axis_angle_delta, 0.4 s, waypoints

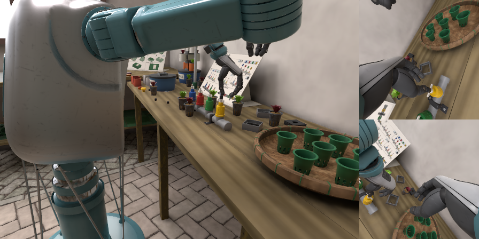R 518 -298 1052, 0 0 -100, 100 0 0, 26, tips 15 26 125, 23 67 125, 7 67 125. L 533 -185 899, -11 9 -99, -73 67 14, 19, tips 15 -32 124, 24 -65 125, 7 -65 126. Base. Camera -82 -720 1078, 56 76 -34, 81 -59 1

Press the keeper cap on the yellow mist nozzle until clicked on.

right position: 0.2 -0.1 0.0; rotation: 0.50 0.84 0.19 0.1; gripper: 2.6; thumb: 0.0 0.0 0.0; index: 0.0 0.0 0.0; middle: 0.0 0.0 0.0
left position: 0.2 0.8 2.1; rotation: 0.00 -0.62 0.79 1.0; gripper: 3.0; thumb: 0.1 0.8 0.1; index: 0.0 -0.2 0.0; middle: 0.0 -0.2 0.0
base: 0.0 0.0 0.0
